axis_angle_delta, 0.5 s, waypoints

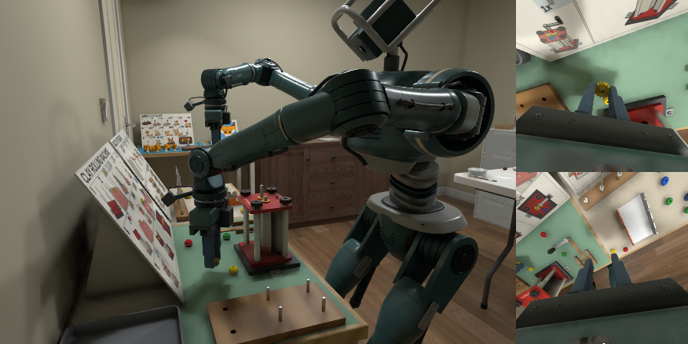R 456 -249 224, -1 0 -100, -32 -95 0, 33. L 539 114 46, 0 1 -100, -51 -86 0, 24. Base. Camera 633 746 372, -29 -93 -22, -95 30 -1

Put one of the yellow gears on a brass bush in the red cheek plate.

right position: 0.0 0.0 0.0; gripper: 3.3
left position: -6.6 -3.3 12.9; rotation: 0.00 0.04 -1.00 15.7; gripper: 0.0
base: 0.0 0.0 0.0
